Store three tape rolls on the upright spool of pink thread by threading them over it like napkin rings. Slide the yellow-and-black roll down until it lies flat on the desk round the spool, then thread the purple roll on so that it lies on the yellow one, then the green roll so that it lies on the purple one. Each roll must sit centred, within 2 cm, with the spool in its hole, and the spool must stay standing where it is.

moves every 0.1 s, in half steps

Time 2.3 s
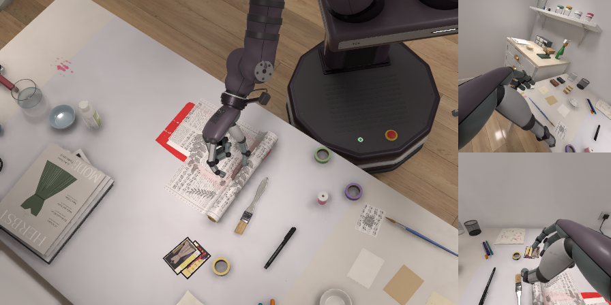C564 R479814386519580443417482447035t516506640i516577640m507535579r491532570l478532562e518716500 L624801401431558457447501585114t515524637i521391641m504391641r487390636l472389618e667709511

R462590406506496487500i499511501
R461592408503496487500
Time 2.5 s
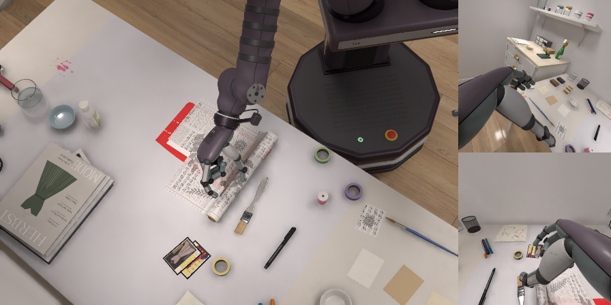C564 R476822378524580445417487445043t515501640i515583640m507535580r491532571l478532563e514723490 L624801401431558457447501585114t515524637i521391641m504391641r487390636l472389618e667709511

R462592409501496486500
R461592408500498487500
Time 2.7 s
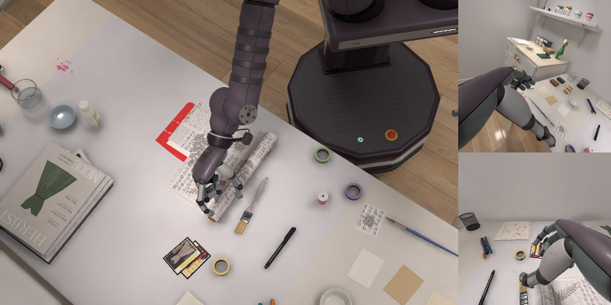C564 R473830370528579446418491444043t515501640i515584640m507535580r491532571l478532563e510731481 L624801401431558457447501585114t515524637i521391641m504391641r487390636l472389618e667709511

R461592408500498487500
R464588413499498489500
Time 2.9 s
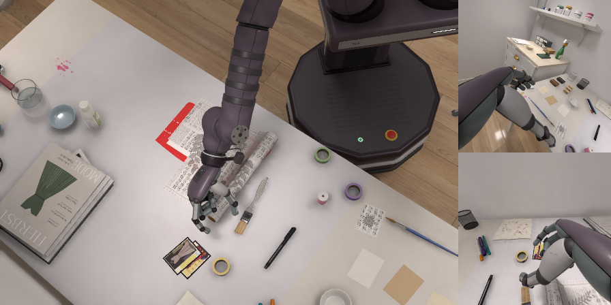C564 R470839361532579447418495443043t515501640i515584640m507535580r491532571l478532563e508741473 L624801401431558457447501585114t515524637i521391641m504391641r487390636l472389618e667709511

R468582421497500488500
R474564436497500490500
